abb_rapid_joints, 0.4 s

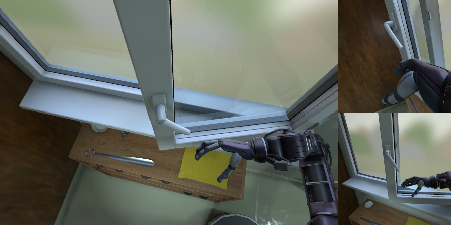R joints -4 71 51 130 83 -65 81, 411 -300 1449, 53 72 -45, 84 -51 18, 67, tips 13 1 105, 18 79 106, 3 82 105, -11 81 102, -24 83 89. Torso joints 874. Camera 471 -182 2023, 13 -39 -91, -97 -23 -4
MoveAbsJ [-3.6,71.4,50.6,129.6,83.4,-65.0,80.6], vmax, fine, tool0;
g_MoveTo 66.6;
Set_thumb [12.7,1.1,105.3];
Set_index [17.7,78.6,105.6];
Set_middle [3.3,81.9,105.4];
Set_ring [-10.5,81.4,102.3];
Set_little [-23.7,82.9,88.5];
Set_torso [873.6];

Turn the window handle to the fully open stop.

MoveAbsJ [0.9,86.3,51.3,132.4,74.2,-68.8,108.1], vmax, fine, tool0;
g_MoveTo 57.4;
Set_thumb [13.0,0.9,104.3];
Set_index [17.7,78.2,105.4];
Set_middle [3.4,78.4,105.4];
Set_ring [-10.5,78.4,102.3];
Set_little [-23.7,79.9,89.5];
